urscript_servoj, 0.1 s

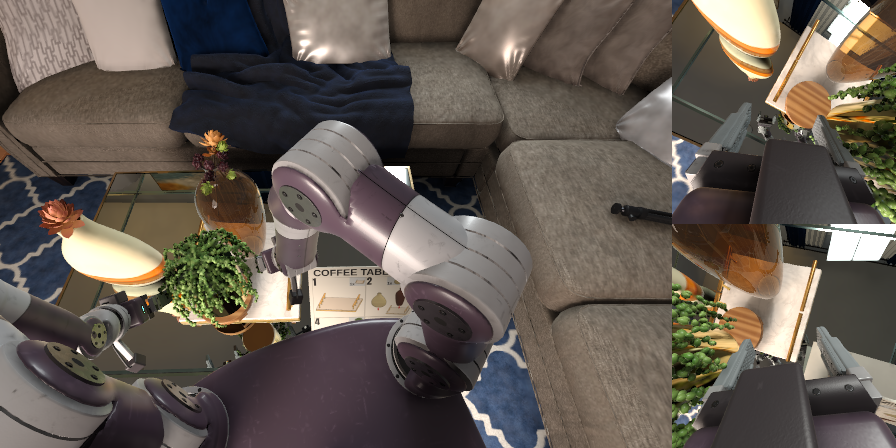R joints -37 11 55 106 28 -24 -1, 387 2 282, 51 14 -85, 16 -98 -7, 89. L joints 38 10 51 119 -43 -33 9, 352 314 287, 54 -5 -84, 5 -99 9, 89. Torso joints 581. Base. Camera 8 -19 982, 51 -16 -84, -30 -95 0
servoj([-0.6390, 0.1874, 0.9538, 1.8417, 0.4890, -0.4122, -0.0090]) # right
rq_move(13) # right
servoj([0.6656, 0.1758, 0.8875, 2.0807, -0.7450, -0.5730, 0.1581]) # left
rq_move(13) # left
set_torso([0.581])
set_base([0.000, 0.000, 0.0000])

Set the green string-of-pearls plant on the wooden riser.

servoj([-0.6540, 0.3521, 0.9733, 1.6521, 0.4133, -0.4122, 0.0352]) # right
rq_move(1) # right
servoj([0.6914, 0.3004, 0.9690, 1.9365, -0.6615, -0.6200, 0.0892]) # left
rq_move(1) # left
set_base([0.000, 0.000, 0.0002])
